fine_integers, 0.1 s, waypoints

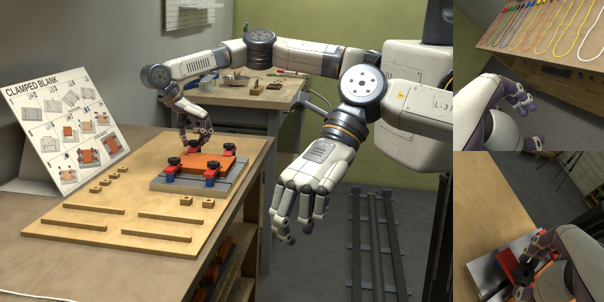R 547 -366 86, -4 0 -100, -99 -10 4, 29, tips 14 23 125, 24 67 126, 6 67 126, -10 40 66, -22 39 59. L 505 413 166, 4 0 -100, -85 -53 -4, 32, tips 15 -23 124, 23 -70 126, 6 -70 125, -10 -40 66, -22 -39 59. Base. Camera 752 1081 494, -20 -94 -29, -98 20 3
54729,-36562,8611,23139,-20823,-395,2890,1446,2341,12507,2433,6714,12616,642,6749,12583,-994,4040,6637,-2164,3939,5921,50452,41294,16637,-27258,15145,-533,3210,1481,-2328,12449,2347,-7043,12580,625,-7033,12544,-996,-4019,6571,-2161,-3937,5949,0,0,0

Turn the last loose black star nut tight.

54790,-36578,8563,23101,-20849,-381,1061,1962,6546,10573,2106,4744,11785,542,4977,11641,-992,4041,6186,-2065,3939,5622,50492,41310,16567,-27232,15173,-451,3100,1496,-2334,12450,2347,-6996,12481,622,-7027,12548,-998,-4023,6584,-2146,-3956,5880,-2,-23,2
